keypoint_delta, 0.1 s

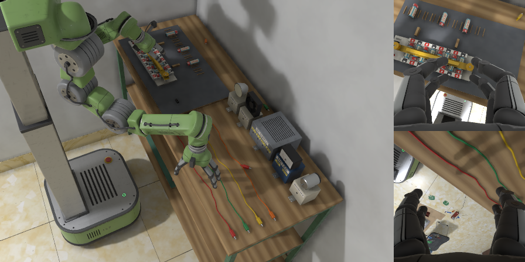R 71 1114 681, 6 99 -10, 92 -9 -38, 126, tips 18 -74 147, 18 74 147, -18 74 147, -18 -74 147. L -112 1033 1242, 41 82 40, 69 0 -72, 40, tips 18 28 147, 18 -28 146, -18 -28 147, -18 28 147. Base. Camera 1206, 5 78 62, 100 -6 0

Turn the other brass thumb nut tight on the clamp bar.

done
